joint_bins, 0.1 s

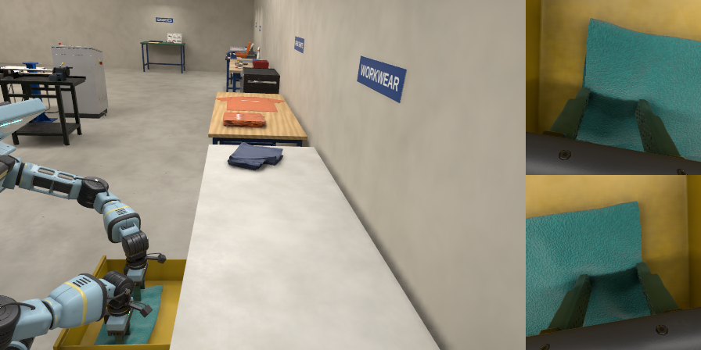R joints 96 18 -89 70 71 -77 55, 567 -107 678, 0 -1 -100, -2 -100 1, 54. L joints 97 18 -91 69 72 -76 53, 570 110 678, 0 1 -100, 0 -100 -1, 54. Torso joints 368. Base. Camera 874 -981 1614, 10 91 -39, 99 -9 5

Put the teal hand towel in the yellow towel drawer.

128 128 128 128 128 128 128 124 128 128 128 128 128 128 128 125 128 128 128 128
